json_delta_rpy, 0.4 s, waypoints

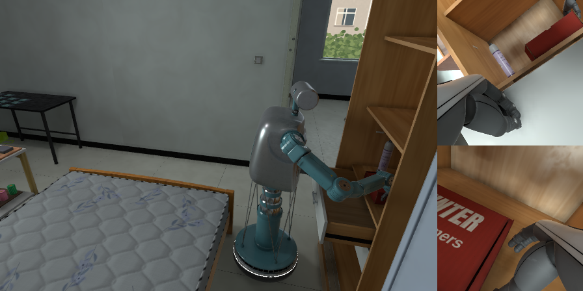R 644 -147 198, 0 35 -94, 100 0 0, 83, tips 15 -2 124, 21 95 125, 4 96 126. L 272 218 80, 63 -9 -77, -77 -14 -62, 0, tips 15 -43 124, 21 -54 125, 4 -47 124. Base. Camera -20 -1565 1118, -19 88 -44, 98 22 1

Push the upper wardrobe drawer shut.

{"right": {"position": {"x": 0.1, "y": 0.0, "z": -0.2}, "thumb": {"thumb_x": 0.1, "thumb_y": 0.1, "thumb_z": 0.0}, "index": {"index_x": -0.2, "index_y": 0.8, "index_z": 0.7}, "middle": {"middle_x": 0.1, "middle_y": 0.1, "middle_z": -0.1}}, "left": {"position": {"x": 103.1, "y": -17.2, "z": 1.1}, "rotation": {"roll": -0.1, "pitch": -1.6, "yaw": -1.4}, "thumb": {"thumb_x": 0.0, "thumb_y": -3.9, "thumb_z": -1.2}, "index": {"index_x": -0.2, "index_y": 1.9, "index_z": -0.8}, "middle": {"middle_x": 0.0, "middle_y": -0.9, "middle_z": 1.1}}, "base": {"forward": -0.2, "left": 0.0, "turn_left": 0.0}}
